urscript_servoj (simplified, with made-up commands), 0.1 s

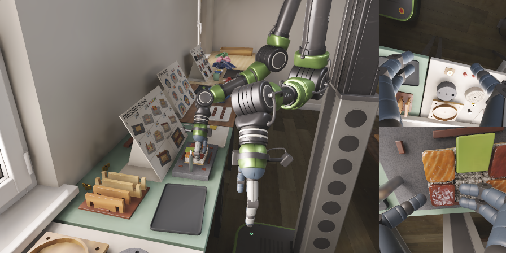R joints -36 9 62 41 -53 105, 407 91 843, 0 0 -100, 2 -100 0, 47, tips 0 -32 129, 12 31 130, -12 31 130. L joints 63 -15 116 -24 -69 -142, 196 541 1012, 0 0 -100, -16 99 0, 92, tips 0 55 145, 12 -54 147, -12 -54 146. Torso joints 838. Base. Camera 198 1061 1428, 23 -88 -41, -97 -25 0
right: servoj([-0.6329, 0.1564, 1.0757, 0.7211, -0.9250, 1.8245])
right: rq_move(161)
right: set_thumb([0.000, -0.032, 0.129])
right: set_index([0.012, 0.031, 0.130])
right: set_middle([-0.012, 0.031, 0.130])
left: servoj([1.1059, -0.2687, 2.0280, -0.4163, -1.1965, -2.4708])
left: rq_move(70)
left: set_thumb([0.000, 0.055, 0.145])
left: set_index([0.012, -0.054, 0.147])
left: set_middle([-0.012, -0.054, 0.146])
set_torso([0.838])
set_base([0.000, 0.000, 0.0000])

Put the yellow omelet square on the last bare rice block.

right: servoj([-0.6328, 0.1445, 1.1179, 0.7065, -0.9479, 1.8490])
right: rq_move(160)
right: set_thumb([0.000, -0.033, 0.129])
left: rq_move(69)
left: set_index([0.012, -0.053, 0.147])
left: set_middle([-0.012, -0.053, 0.146])
set_base([0.000, 0.000, -0.0001])
